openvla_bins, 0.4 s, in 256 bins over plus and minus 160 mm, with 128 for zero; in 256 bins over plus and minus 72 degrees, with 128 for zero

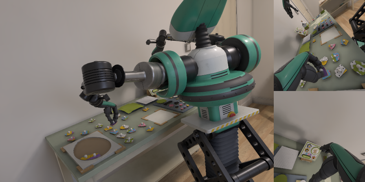R 149 -199 1399, 17 94 28, -37 -20 91, 96, tips 15 -12 123, 21 106 124, 4 106 125, -13 107 122, -28 104 102. L -129 161 1031, 18 95 27, -56 33 -76, 6, tips 15 -36 125, 23 -57 125, 7 -57 126, -10 -41 61, -22 -40 55. Base. Camera 1354, -17 -94 -28

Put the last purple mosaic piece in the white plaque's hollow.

128 128 128 128 128 128 255 128 128 128 128 128 128 128 128 128 128 128 128 128 128 128 128 128 128 128 128 128 0 128 128 128 128 128 128 128 128 128 128 128 128 128 128 128 119 166 142
